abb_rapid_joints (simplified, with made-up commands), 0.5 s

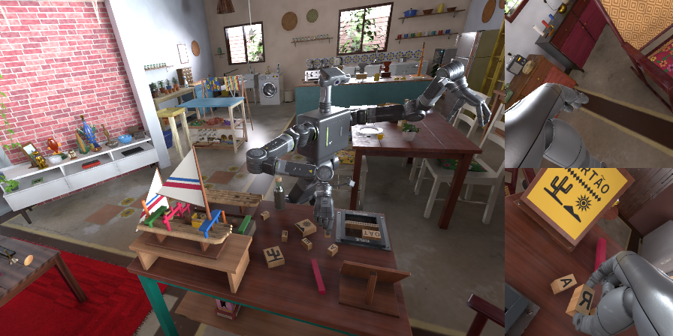R joints 70 83 -78 119 45 -81 89, 408 -457 1024, 1 -2 -100, 68 -73 3, 22, tips 15 21 124, 16 72 125, 7 44 64, -10 41 57, -21 41 52. L joints 97 27 -46 74 55 -108 31, 568 207 1343, 0 0 -100, -100 0 0, 96, tips 15 12 123, 21 -106 124, 4 -106 125, -13 -107 122, -28 -104 102. Torso joints 387. Base. Camera 891 -1081 1710, -76 47 -45, 56 82 -10
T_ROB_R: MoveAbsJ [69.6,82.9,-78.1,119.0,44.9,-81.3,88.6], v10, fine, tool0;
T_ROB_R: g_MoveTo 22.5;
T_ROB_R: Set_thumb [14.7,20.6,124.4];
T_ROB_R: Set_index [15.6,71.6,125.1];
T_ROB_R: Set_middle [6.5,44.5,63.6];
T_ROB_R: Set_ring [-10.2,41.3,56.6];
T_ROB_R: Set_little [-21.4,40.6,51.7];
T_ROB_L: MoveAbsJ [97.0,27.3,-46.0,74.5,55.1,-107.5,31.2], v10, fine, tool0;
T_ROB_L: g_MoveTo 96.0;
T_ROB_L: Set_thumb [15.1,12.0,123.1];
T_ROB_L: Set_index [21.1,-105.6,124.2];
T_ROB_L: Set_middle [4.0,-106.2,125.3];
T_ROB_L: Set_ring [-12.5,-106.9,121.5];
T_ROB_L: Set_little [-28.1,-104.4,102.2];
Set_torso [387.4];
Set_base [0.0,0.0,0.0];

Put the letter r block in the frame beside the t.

T_ROB_R: MoveAbsJ [74.1,57.5,-81.7,113.5,43.5,-100.4,105.5], v300, fine, tool0;
T_ROB_R: g_MoveTo 7.7;
T_ROB_R: Set_thumb [16.0,29.7,122.5];
T_ROB_R: Set_index [16.5,63.1,123.4];
T_ROB_R: Set_middle [6.5,45.4,62.6];
T_ROB_R: Set_ring [-10.3,42.4,56.0];
T_ROB_R: Set_little [-21.2,41.1,51.2];
T_ROB_L: MoveAbsJ [97.4,27.1,-46.0,74.4,55.2,-107.9,31.3], v10, fine, tool0;
Set_torso [385.1];
Set_base [-0.1,-0.1,0.0];
